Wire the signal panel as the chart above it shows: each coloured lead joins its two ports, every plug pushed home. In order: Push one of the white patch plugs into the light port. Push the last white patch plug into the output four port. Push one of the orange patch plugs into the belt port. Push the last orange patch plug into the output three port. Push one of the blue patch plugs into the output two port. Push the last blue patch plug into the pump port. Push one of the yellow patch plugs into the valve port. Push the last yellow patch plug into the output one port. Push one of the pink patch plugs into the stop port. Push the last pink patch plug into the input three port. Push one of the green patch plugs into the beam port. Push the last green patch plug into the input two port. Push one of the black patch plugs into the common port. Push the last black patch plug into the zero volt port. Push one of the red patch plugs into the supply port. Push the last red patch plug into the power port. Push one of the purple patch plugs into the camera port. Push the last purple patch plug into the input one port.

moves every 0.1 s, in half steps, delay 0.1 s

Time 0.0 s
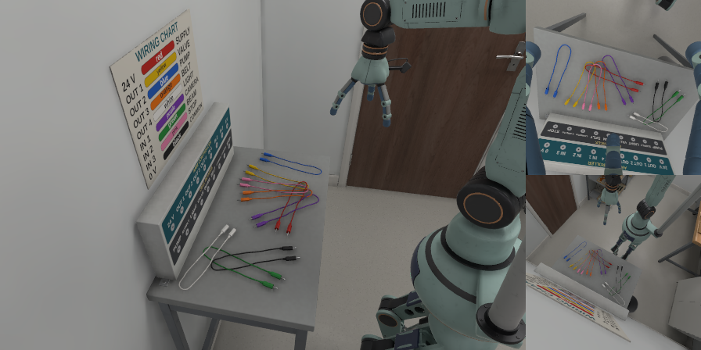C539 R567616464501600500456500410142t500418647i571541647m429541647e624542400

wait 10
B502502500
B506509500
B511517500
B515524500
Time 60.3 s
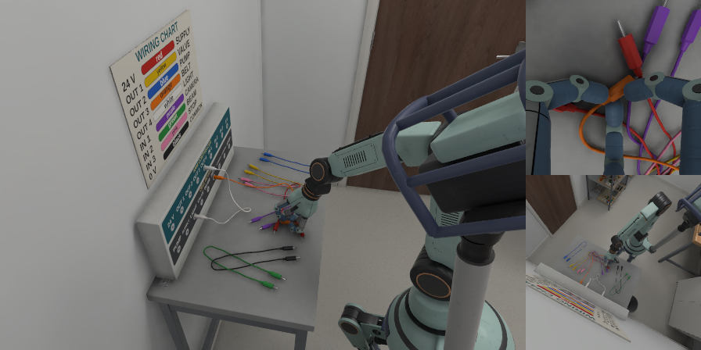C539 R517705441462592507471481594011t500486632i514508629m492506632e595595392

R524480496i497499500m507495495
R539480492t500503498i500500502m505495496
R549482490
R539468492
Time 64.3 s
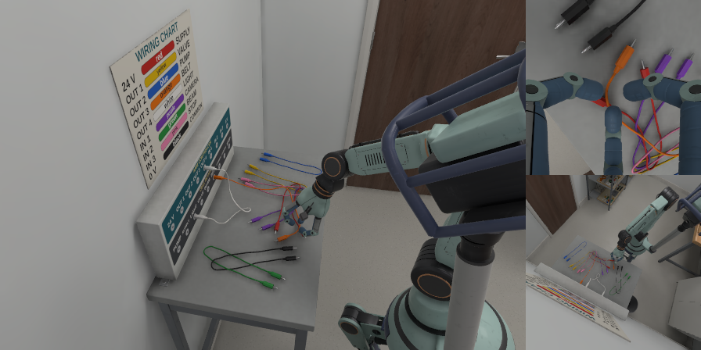C539 R524690426461592500453480586022t500481633i516510633m483510633e612594380

hold
hold
R486516502500486500500
R472530502500472500500
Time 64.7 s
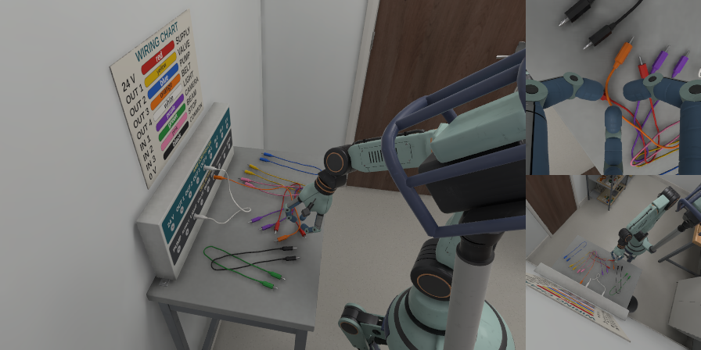C539 R524689426461592499452480585022t500481633i516510633m483510633e610593381

R470534503500464500500
R477530502500462500500
R480534500500466500500
R479540497500474500500
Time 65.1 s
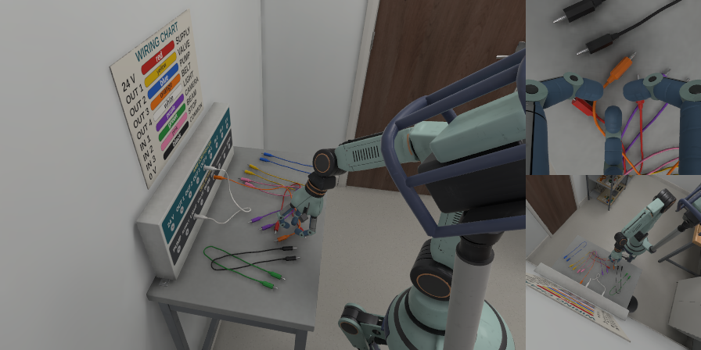C539 R518696426463592489431481570022t500481633i516510633m483510633e599594389

R482536496500486500500
R486528496
R495526497
R500526500t500505500i496497500m504497500
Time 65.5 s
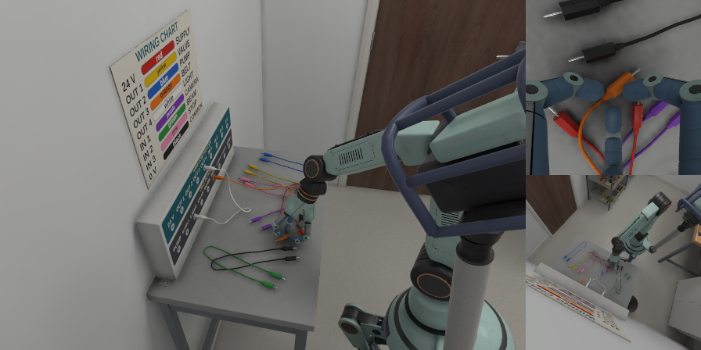C539 R515704425464592485425481563022t500481633i516510633m483510633e594595393

R500516500
Rt500504500i496498501m504498500
R502514501t500504500m504498500
R502514501t500504500m504498500
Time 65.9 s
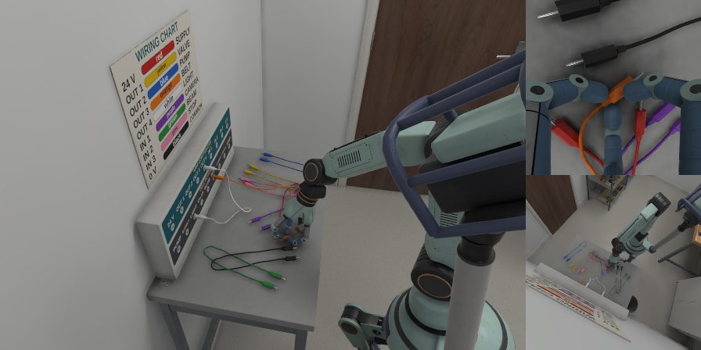C539 R514705425463592485425480563015t500486633i517509631m488507632e593595393

Rt500504500m504498500
Rt500500499i500500501m501499499
R500510500t500502498i496498499m504497497
R498508499t500504496i493496497m507496494
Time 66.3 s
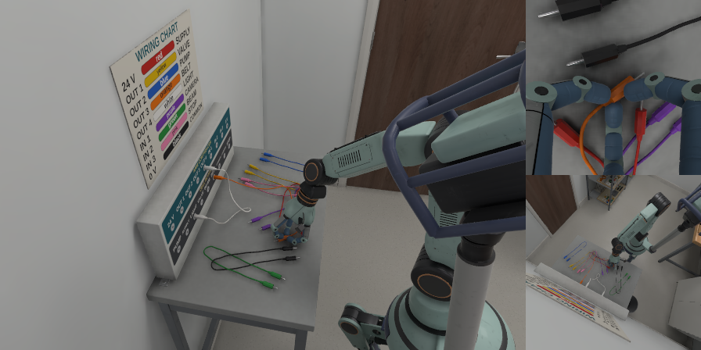C539 R514705425464592485425480563013t500488632i518510630m490506632e593595393

R499500497t500506496i492496497m508495494
R497494496
R496480498i496498500
R496466498t500504498i501501503m505495496
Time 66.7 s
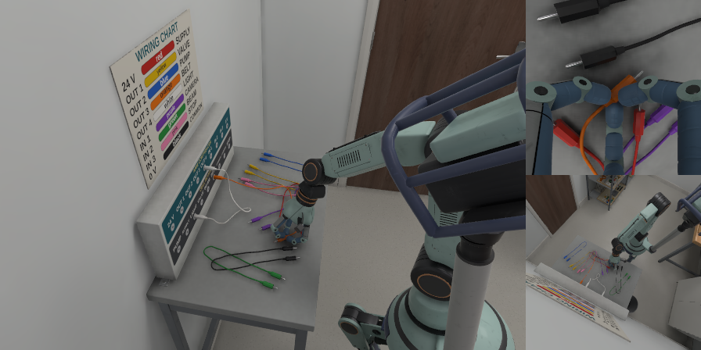C539 R514703425464592485425481563008t500489632i512507628m491507632e594595393

R498454499
R500450500
R500468500t500504497m504494495
R500490500
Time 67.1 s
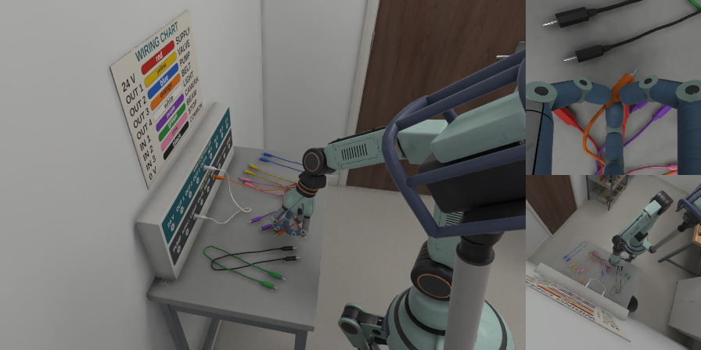C539 R514694425464592485425481563009t500489632i513508630m491506632e598594390

hold
hold
hold
hold
Ri497498499m506496496
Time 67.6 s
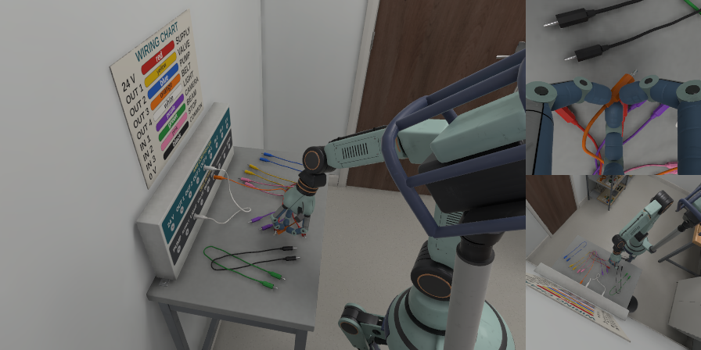C539 R514694425464592485425481563009t500489632i513508630m491506632e598594390

hold
R499484502499502502500
R496446505499510506500
R486410511499520511500
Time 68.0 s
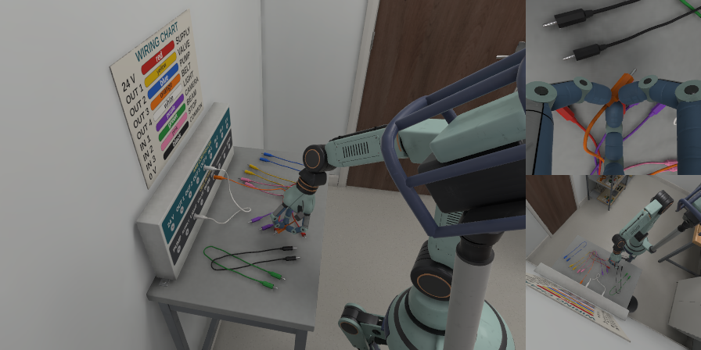C539 R513689425462591486427480566008t500489632i512507630m491506633e601594388

R472390522499532517500
R451396534498540523500
R422414543499544526500
R398440547497544525500t500506497i496498498m507495495
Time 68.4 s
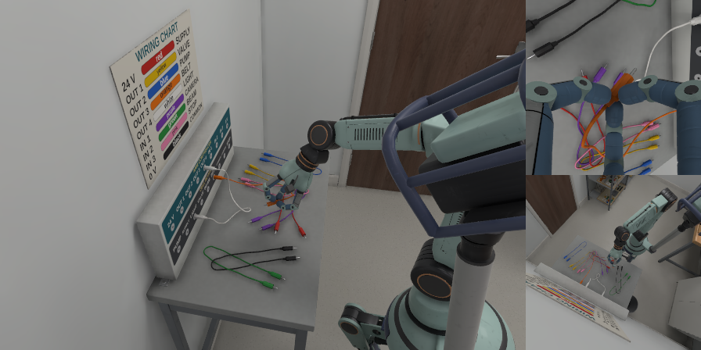C539 R502667433446584499452471583008t500489632i512507630m491506633e605594385

R383472546499538522500m508494494
R377494541500530520500t500507496i495497497m509494493
R374508533499524515500
R385514528501518512500t500507495
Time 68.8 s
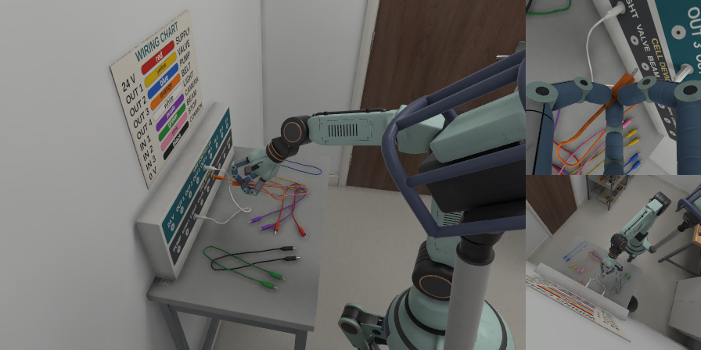C539 R476663442437577512478468592007t500489633i511506629m491506633e590596395

R414514519500510509500
R449508509
R479504503
R493502501t500505497i499500501m507495495
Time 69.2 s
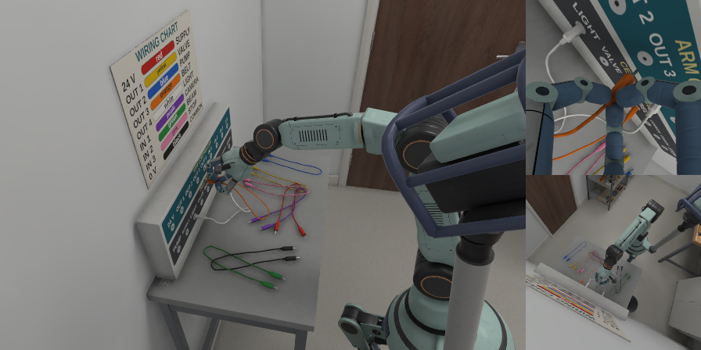C539 R463665445435575514483467593006t500489633i510506628m491507633e580600399

hold
hold
hold
hold
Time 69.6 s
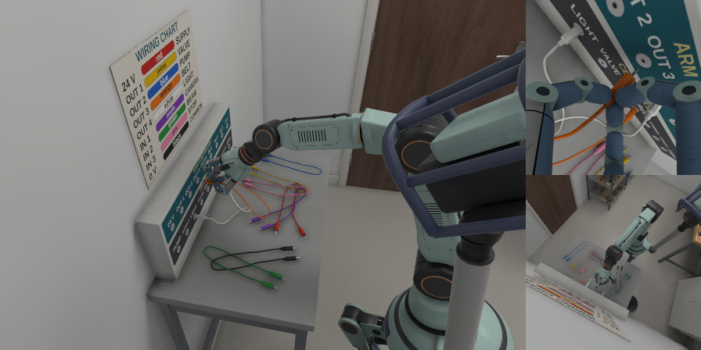C539 R463665445435574514483467593006t500489633i510506628m491507633e580600399

hold
hold
hold
hold
R487498498499502493500
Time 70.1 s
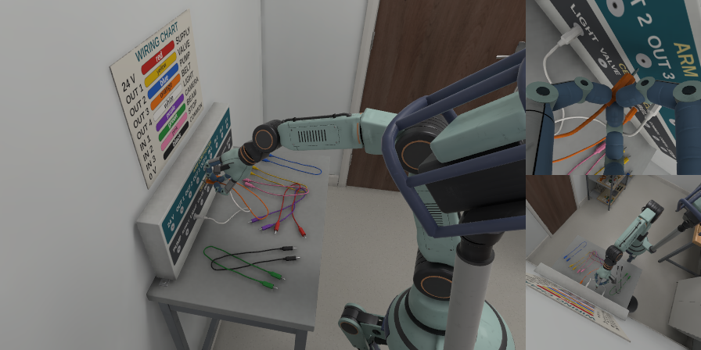C539 R463665445435574514483467593006t500489633i510506628m491507633e580600399

R478496499497504488500
R481502502498502490500
R493504506
R497506505
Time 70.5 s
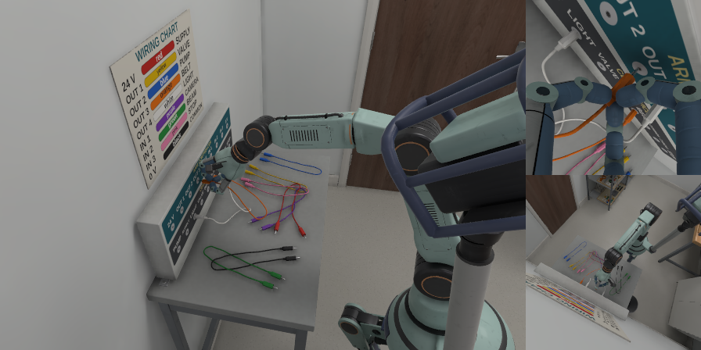C539 R459665445440579514482469594006t500489633i510506628m491507633e576602401

R497506505
R494502504
R490498502
R487498500502500505500t500507495i498499500m508494493
